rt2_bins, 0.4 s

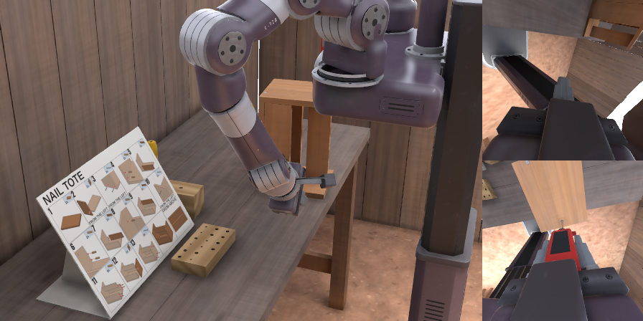R 233 -380 1203, 0 -1 -100, 1 -100 1, 46. L 145 173 1007, -5 -76 -64, 4 -64 76, 0. Base. Camera -185 1350 1663, 33 -84 -42, -93 -36 0

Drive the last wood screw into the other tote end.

0 128 127 127 128 128 128 157 128 128 128 128 128 128 255 128 128 128
